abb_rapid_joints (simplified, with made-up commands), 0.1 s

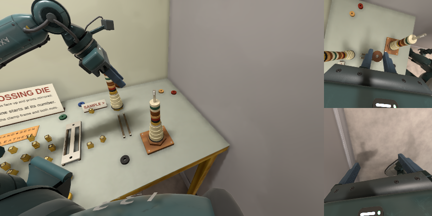R joints 2 19 -131 17 15 3 -121, -32 -373 320, -19 -5 -98, -81 58 13, 110. L joints 101 83 -78 119 -74 79 -7, 413 300 1053, 35 -35 -87, -71 -70 0, 30. Torso joints 341. Base. Head 21 42. Camera 107 31 1276, 69 27 -67, 36 -93 0
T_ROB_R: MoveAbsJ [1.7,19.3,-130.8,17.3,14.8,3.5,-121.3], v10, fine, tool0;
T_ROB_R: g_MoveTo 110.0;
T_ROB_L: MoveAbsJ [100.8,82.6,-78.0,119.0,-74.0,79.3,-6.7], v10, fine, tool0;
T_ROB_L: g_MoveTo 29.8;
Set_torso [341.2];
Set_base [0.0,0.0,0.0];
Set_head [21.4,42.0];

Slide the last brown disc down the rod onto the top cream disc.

T_ROB_R: MoveAbsJ [1.5,19.0,-131.1,16.8,15.0,3.8,-121.0], v20, fine, tool0;
T_ROB_L: MoveAbsJ [104.6,76.4,-78.0,119.7,-69.8,80.6,-6.4], v400, fine, tool0;
T_ROB_L: g_MoveTo 20.2;
Set_base [-0.1,0.0,0.0];
Set_head [21.3,41.9];
